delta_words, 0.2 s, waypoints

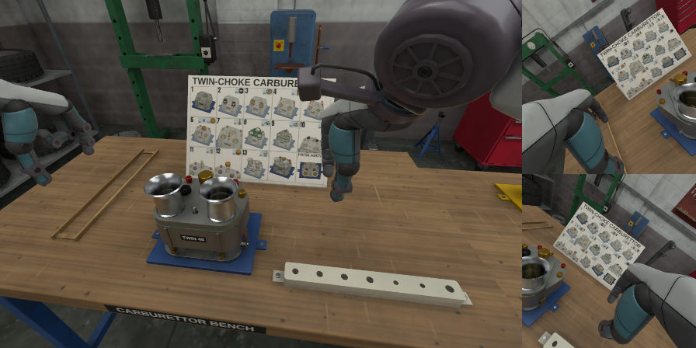R 117 241 318, 0 100 1, 2 -1 100, 23, tips 22 28 153, 23 89 155, 8 54 93. L -369 241 383, 0 100 0, -19 0 -98, 53, tips 21 -8 153, 22 -108 155, 9 -54 92. Camera 1284, -1 59 81, 100 1 0

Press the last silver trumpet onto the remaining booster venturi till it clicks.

done
